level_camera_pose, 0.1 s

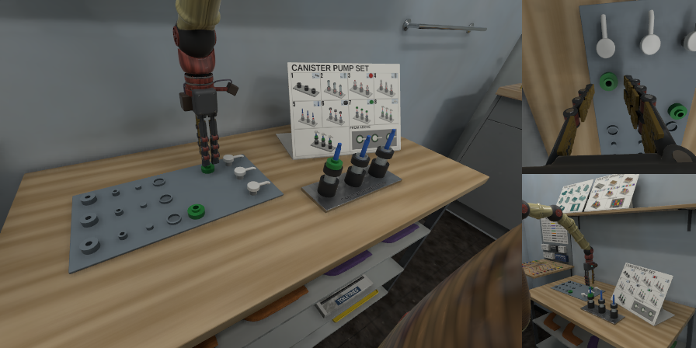R -132 332 563, 1 100 0, 49 0 -87, 52. Base. Camera 397, 3 57 82, 100 -6 0
R467583391501600500549500413052 B500500500

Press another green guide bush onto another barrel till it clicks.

R467583391500600500549500413052
